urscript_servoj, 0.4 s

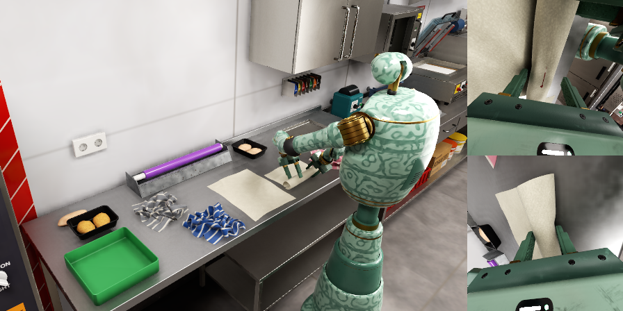R joints 28 18 -75 104 30 -102 17, 372 -37 31, 55 0 -83, -83 -1 -55, 43. L joints 57 7 -80 49 125 -121 -7, 386 83 39, -56 0 -83, -83 0 56, 68. Torso joints 550. Base. Camera -657 1504 1105, 64 -60 -48, -67 -74 3
servoj([0.4807, 0.3204, -1.3079, 1.8205, 0.5178, -1.7827, 0.3024]) # right
rq_move(156) # right
servoj([1.0004, 0.1270, -1.4000, 0.8636, 2.1901, -2.1079, -0.1180]) # left
rq_move(98) # left
set_torso([0.550])
set_base([0.000, 0.000, 0.0000])

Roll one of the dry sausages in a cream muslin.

servoj([0.4861, 0.3079, -1.2728, 1.8121, 0.5957, -1.8160, 0.2838]) # right
rq_move(163) # right
servoj([1.0032, 0.1706, -1.4051, 0.9656, 2.1711, -2.0835, -0.0690]) # left
rq_move(80) # left
